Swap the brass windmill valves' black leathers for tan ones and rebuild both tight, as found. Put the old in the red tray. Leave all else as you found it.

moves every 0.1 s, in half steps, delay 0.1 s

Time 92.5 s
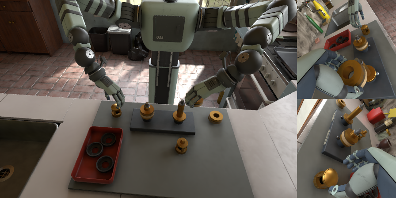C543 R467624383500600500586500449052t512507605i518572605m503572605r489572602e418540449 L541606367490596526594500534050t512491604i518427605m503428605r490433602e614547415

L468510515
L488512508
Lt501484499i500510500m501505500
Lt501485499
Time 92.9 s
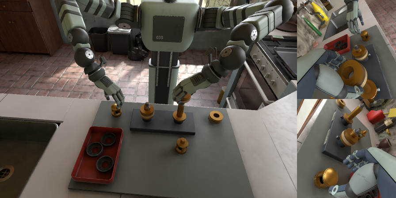C543 R467624383500600500586500449052t512507605i518572605m503572605r489572602e418540449 L532606370490596526594500535050t512491604i517427605m503428605r490433602e611547413

L501496503
Lt501482497i499512499m501506499
L500500500
L503502497m500506499
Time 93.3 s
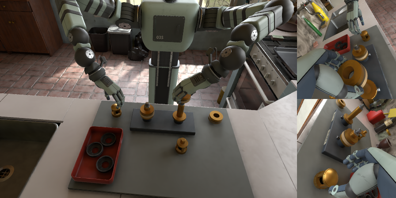C543 R467624383500600500586500449052t512507605i518572605m503572605r489572602e418540449 L533606370490596526594500535051t512491605i518427605m503428605r490433602e611547413

L503506497
L502508501
L501510503
L503508503t502483498i500511499
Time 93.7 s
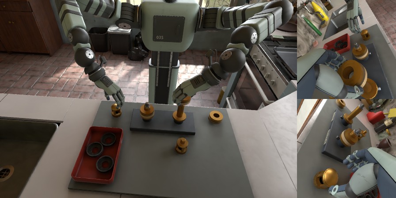C543 R467624383500600500586500449052t512507605i518572605m503572605r489572602e418540449 L533608369490596526594500535050t512491604i517427605m503428605r490433602e611548413

L501508503t502484498m501505499
L501508503i500510499
L501510503t501485499i500510500
L501510503
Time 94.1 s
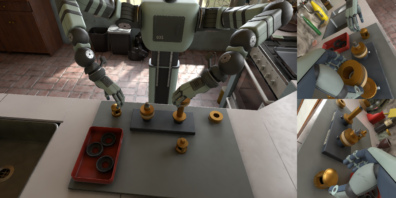C543 R467624383500600500586500449052t512507605i518572605m503572605r489572602e418540449 L533610369490596526594500534050t512491604i518427605m503428605r490433602e611549412

L501508503i499509500
L501508503t501483498i499511500
L501508503t501481497
L501508503
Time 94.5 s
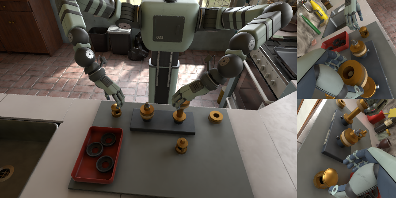C543 R467624383500600500586500449052t512507605i518572605m503572605r489572602e418540449 L533613369490596526594500535051t512491605i518427605m504428605r490433602e611550412

L501504503i500512499m500506499
hold
hold
hold
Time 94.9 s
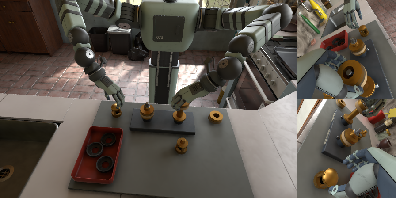C543 R467624383500600500586500449052t512507605i518572605m503572605r489572602e418540449 L533614369490596526594500534050t512490605i518427605m503427605r490433602e611551412

hold
hold
L503496503
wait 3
L501510503t503482498m500506500
L501524503
L501538503
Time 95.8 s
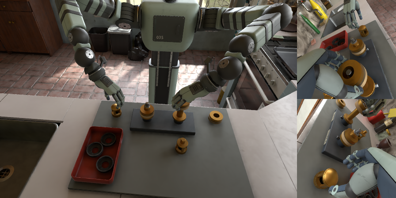C543 R467624383500600500586500449052t512507605i518572605m503572605r489572602e418540449 L533615369490596526594500535050t512490605i518427605m503427605r490433602e611551412

L501546503
L503548503t501483497i499511499
L501542503
L501528503
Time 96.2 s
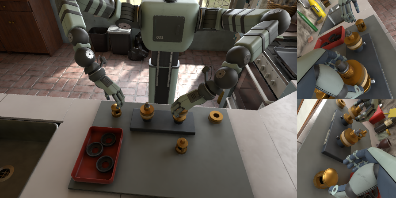C543 R467624383500600500586500449052t512507605i518572605m503572605r489572602e418540449 L533624369490596526594500534050t513491605i518427605m503428605r490433602e611556410

L501516503t501487499i499508500m500504500
L501506503t500496500i500503500m500501500
L501500503500498500500t500501500i500499500m500499500
Lr500499500
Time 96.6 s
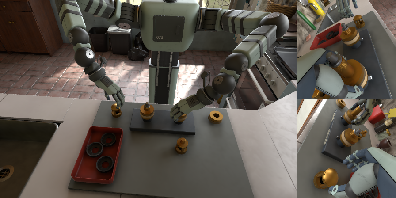C543 R467624383500600500586500449052t512507605i518572605m503572605r489572602e418540449 L533629369490596526594500534051t512491604i517427605m503427606r490433602e610558409

L501496503i500499500m500499500r500498500
L501486503t500501500i500499500m500499500
L501468503t500503500i500497500m500497500r500496500
L501446503t501509500i500494500m500494500r500491500e502484505
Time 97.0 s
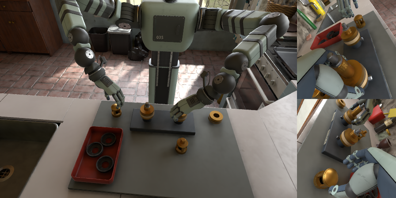C543 R467624383500600500586500449052t512507605i518572605m503572605r489572602e418540449 L533628369490596526594500535054t512493604i518425605m503426606r489432602e610557409

L505430504t500503500i500499500m500499500r500494500
L515422506496500498500t500504500i500498500m500497500r500493500
L527424509494500498500t500502500i500498500r500495500
L537436511494500498500t500503500i500498500
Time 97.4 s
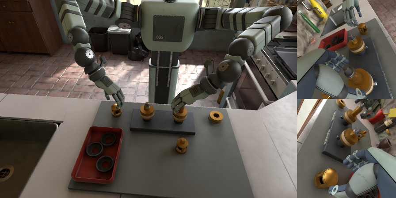C543 R467624383500600500586500449052t512507605i518572605m503572605r489572602e418540449 L534615369490596525594500535063t513498604i518422605m503423606r489425602e612552412

L545454512493500497500i499500500
L557484513489500495500i500501500
L568510513487502495500
L574538516487502495500
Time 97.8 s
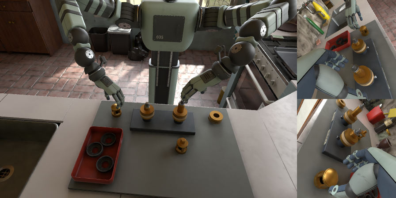C543 R467624383500600500586500449052t512507605i518572605m503572605r489572602e418540449 L543606371493598519594500535068t512501604i517420605m503421606r489421602e619546419

L572560515487500495500
L571572517487500495500
L571574517487500495500
L569570516486500496500e547544533
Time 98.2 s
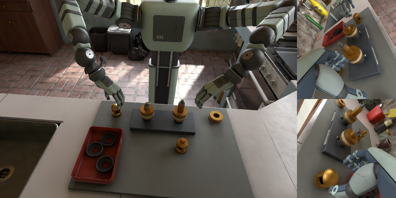C543 R467624383500600500586500449052t512507605i518572605m503572605r489572602e418540449 L558617374497599510594500535067t512501604i518421605m503421606r489421602e630551426

L566566514486500496500
L549550512491500496500
L531532509494500498500
L514514504496500498500
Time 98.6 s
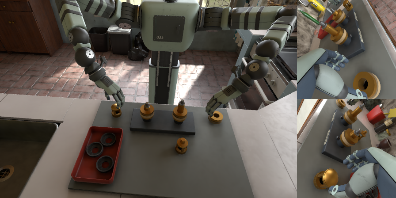C543 R467624383500600500586500449052t512507605i518572605m503572605r489572602e418540449 L572630376499600501594500535067t512501604i518421605m503421606r489421602e638559432

L504504502
hold
hold
hold
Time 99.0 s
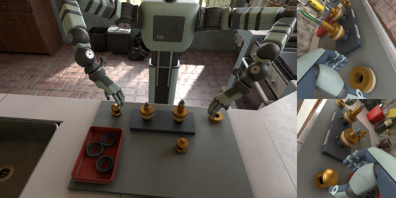C543 R467624383500600500586500449052t512507605i518572605m503572605r489572602e418540449 L573632376500600500594500535067t512501604i518421605m503421606r489421602e639560433

hold
L501508503
L503518503
L503534503
L502542501t500498500i500502500m501501500r500502500
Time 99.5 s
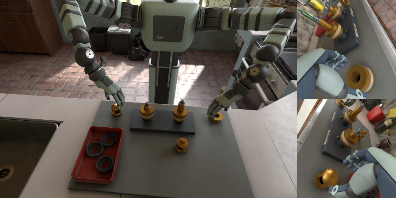C543 R467624383500600500586500449052t512507605i518572605m503572605r489572602e418540449 L574635377500600500594500535067t512501604i518421605m503421606r489421602e639560433

L500538500t500495500i500505500m501505500r500506500
L499526502t500491500i500505500m500508500
Lt500495500i500505500m500505500r500506500
L501502503t500495500i500501500m500501500r500505500
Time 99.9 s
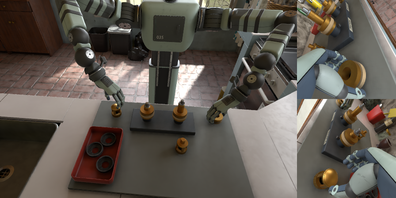C543 R467624383500600500586500449052t512507605i518572605m503572605r489572602e418540449 L574642376500600500594500535057t513495605i518425605m503425606r489426602e639563431

L501500503t500499500i500501500r500505500
Lt500494500i500504500m500502499r500503500
Lt501488499i500508500m500505499
L499498502t501484498i500511500m500506499
L491488501
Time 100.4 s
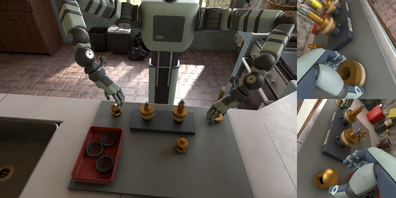C543 R467624383500600500586500449052t512507605i518572605m503572605r489572602e418540449 L574642376500600500594500535053t513491604i518426605m503426605r489431602e638563431

L480472500t500483498i499513500m500508500r500503500
L460446496
L446424495m500508499
L436414493e467462475
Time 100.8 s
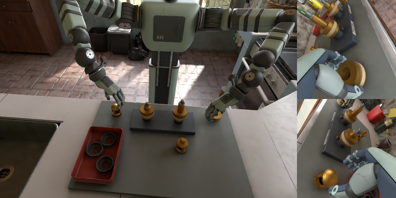C543 R467624383500600500586500449052t512507605i518572605m503572605r489572602e418540449 L570637376500600500594500535051t513491604i518427605m503427606r489433602e637560430

L431412493e463462474
L431412493
L434412492
L438416494500500500500
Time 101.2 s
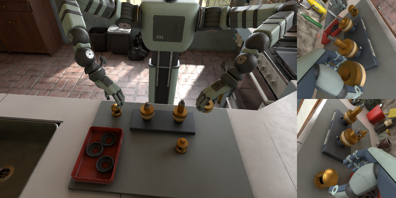C543 R467624383500600500586500449052t512507605i518572605m503572605r489572602e418540449 L556620374500600500594500535051t513491605i518428606m503428605r489433602e630552425

L440426494
L433450494
L430476492
L440496492
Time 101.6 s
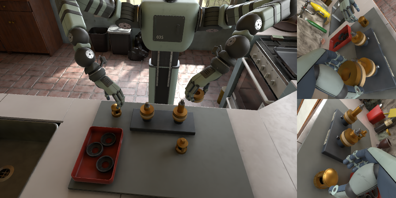C543 R467624383500600500586500449052t512507605i518572605m503572605r489572602e418540449 L543606372500600500594500535051t512491605i518428606m503428605r489433602e620543421

L461506495
L483506499
L497500503
hold
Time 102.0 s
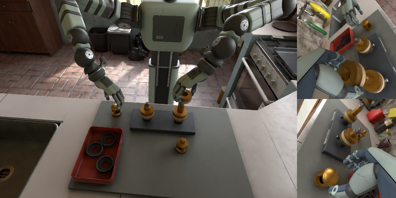C543 R467624383500600500586500449052t512507605i518572605m503572605r489572602e418540449 L533606370500600500594500535051t512491605i518428606m503428605r489433602e613542417

hold
hold
L499500502
L497502501
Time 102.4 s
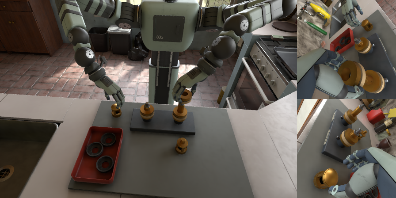C543 R467624383500600500586500449052t512507605i518572605m503572605r489572602e418540449 L533606370500600500594500535051t512491605i518428606m503428605r489433602e613542417

L499506502
L501508503
L501508503
L501506503
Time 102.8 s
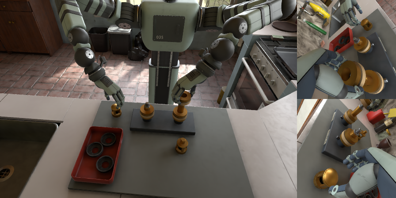C543 R467624383500600500586500449052t512507605i518572605m503572605r489572602e418540449 L533608370500600500594500535051t512491605i518428606m503428605r489433602e613543416

L501506503
L501508503
L501508503
L501508503e499512493
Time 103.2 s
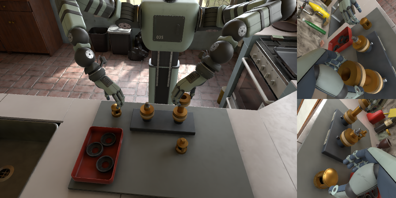C543 R467624383500600500586500449052t512507605i518572605m503572605r489572602e418540449 L533611370500600500594500535051t512491605i518428606m503428605r489433602e613544416

L501508503
L501508503
L501508503
L500508504
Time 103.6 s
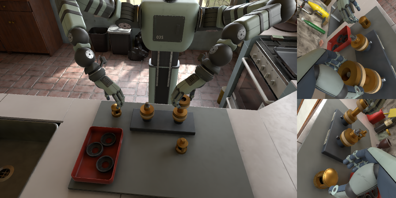C543 R467624383500600500586500449052t512507605i518572605m503572605r489572602e418540449 L533613370500600500594500535051t512491605i518428606m503428605r489433602e613545415

hold
hold
hold
L501508503
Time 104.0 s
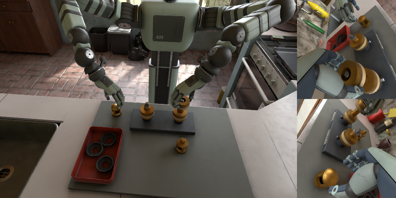C543 R467624383500600500586500449052t512507605i518572605m503572605r489572602e418540449 L533614370500600500594500535051t512491605i518428606m503428605r489433602e613546415

L501520503
L501532503i500511499m501506499
L501532503
L501526503
